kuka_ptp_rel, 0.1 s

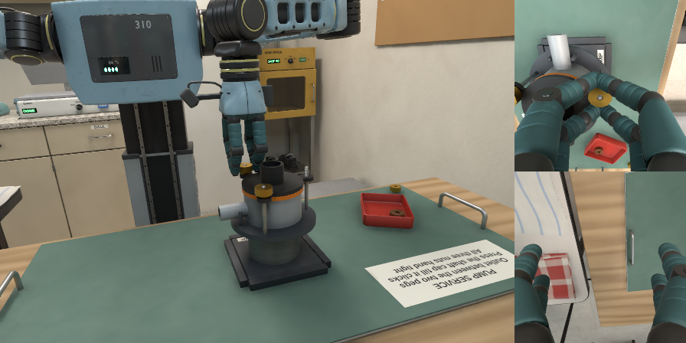R joints 111 54 -102 103 -77 93 138, 470 -234 243, 0 0 -100, 0 100 0, 112, tips 19 -66 131, 19 66 131, -19 66 131, -19 -66 131. L joints 96 54 -98 110 -88 86 -120, 454 208 157, 0 0 -100, -100 -9 0, 0, tips 19 1 128, 19 -6 132, -19 -5 130, -19 4 131. Torso joints 744. Base. Camera 966 146 322, -93 15 -33, 17 98 -4

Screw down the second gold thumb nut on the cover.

R: PTP_REL {A1 -0.05, A2 0.06, A3 -0.03, A4 0.07, A5 -0.06, A6 -0.08, A7 0.00}
L: PTP_REL {A1 0.09, A2 0.06, A3 -0.23, A4 -0.12, A5 0.09, A6 -0.13, A7 -12.06}
